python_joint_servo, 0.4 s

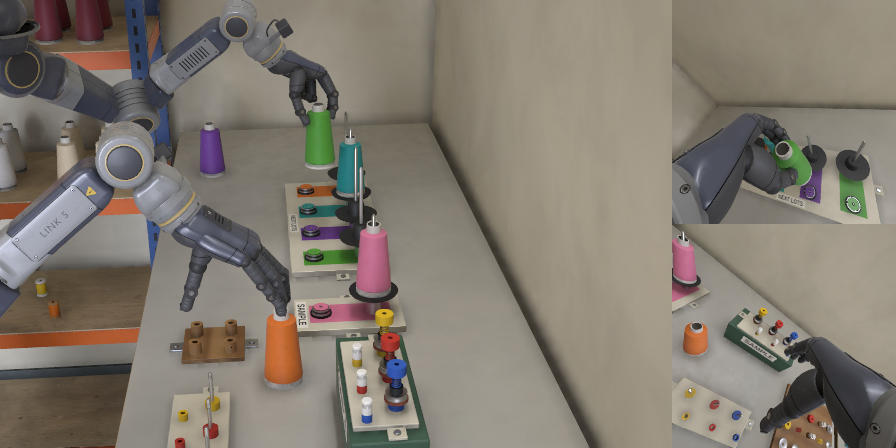R joints 74 65 -52 100 61 -92 7, 478 -405 1087, 0 0 -100, 100 -1 0, 96, tips 15 -12 123, 21 106 124, 4 106 125, -13 107 122, -28 104 102. L joints 42 63 -43 84 34 -88 51, 627 309 1093, 19 -28 -94, -84 -55 0, 38, tips 14 -21 124, 24 -74 125, 6 -74 125, -10 -43 56, -22 -42 51. Torso joints 620. Base. Camera 530 -1515 1693, 6 91 -41, 100 -8 -1
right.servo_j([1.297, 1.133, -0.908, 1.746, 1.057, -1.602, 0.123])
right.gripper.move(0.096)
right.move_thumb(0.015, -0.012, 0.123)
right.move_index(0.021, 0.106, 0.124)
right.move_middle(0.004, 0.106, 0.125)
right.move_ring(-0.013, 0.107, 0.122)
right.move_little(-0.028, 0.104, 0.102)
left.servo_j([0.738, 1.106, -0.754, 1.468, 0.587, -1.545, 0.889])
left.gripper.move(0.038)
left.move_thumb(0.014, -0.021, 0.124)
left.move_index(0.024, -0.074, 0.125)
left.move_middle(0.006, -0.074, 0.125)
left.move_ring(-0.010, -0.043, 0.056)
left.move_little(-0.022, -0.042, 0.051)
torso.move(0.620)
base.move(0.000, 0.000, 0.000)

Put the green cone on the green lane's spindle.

right.servo_j([1.299, 1.130, -0.909, 1.747, 1.056, -1.601, 0.121])
left.servo_j([0.508, 1.268, -0.754, 1.302, 0.575, -1.558, 0.994])
left.gripper.move(0.024)
left.move_thumb(0.016, -0.041, 0.119)
left.move_index(0.023, -0.064, 0.123)
left.move_middle(0.006, -0.065, 0.122)
left.move_little(-0.021, -0.041, 0.051)
